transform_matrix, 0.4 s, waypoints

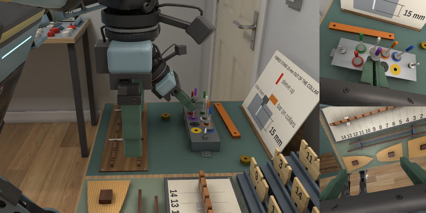R 445 -319 1085, 0 0 -100, 0 -100 0, 110. L 572 88 911, 68 2 -73, 2 -100 0, 3. Base. Camera 472 -709 1303, 2 90 -44, 100 -2 0
right matrix: 1.000 0.000 0.001 0.445 0.000 -1.000 0.000 -0.319 0.001 0.000 -1.000 1.085; gripper: 0.110
left matrix: 0.730 0.024 0.683 0.572 0.016 -1.000 0.018 0.088 0.684 -0.002 -0.730 0.911; gripper: 0.003
base: 0.000 0.000 0.000

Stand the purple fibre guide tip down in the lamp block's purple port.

left matrix: 0.729 0.024 0.684 0.571 0.016 -1.000 0.018 0.088 0.684 -0.002 -0.730 0.901; gripper: 0.000
